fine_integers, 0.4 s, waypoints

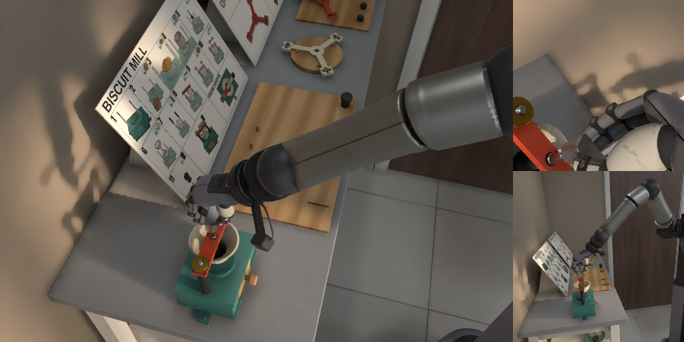R 501 -443 205, 0 -13 -99, 68 -73 10, 14, tips 12 26 104, 20 52 105, 4 52 105, -9 36 47. Base. Camera 668 -31 893, -32 -52 -79, -85 53 -1
50101,-44285,20527,28129,10994,-672,1364,1210,2600,10441,1987,5219,10514,425,5228,10522,-880,3634,4673,0,0,0

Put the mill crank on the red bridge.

50033,-44353,19606,28338,11195,-552,37,1462,5304,9336,1783,3879,10021,456,3973,9886,-878,3659,4642,-14,12,-2
